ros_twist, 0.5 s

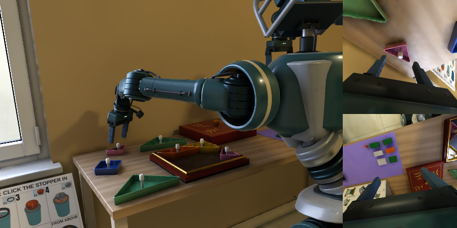R 382 -291 321, 0 0 -100, 0 100 0, 110. L 658 371 75, 25 14 -96, -51 86 0, 72. Base. Camera -519 725 404, 87 -46 -20, -48 -88 -6

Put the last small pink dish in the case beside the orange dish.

right_twist: {linear: {x: 0.000, y: 0.000, z: 0.000}, angular: {x: 0.00, y: 0.00, z: 0.00}}
right_gripper: {position: 0.110}
left_twist: {linear: {x: 0.002, y: -0.001, z: -0.019}, angular: {x: 0.00, y: 0.00, z: 0.00}}
left_gripper: {position: 0.032}
cmd_vel: {linear: {x: 0.000, y: 0.000}, angular: {z: 0.000}}
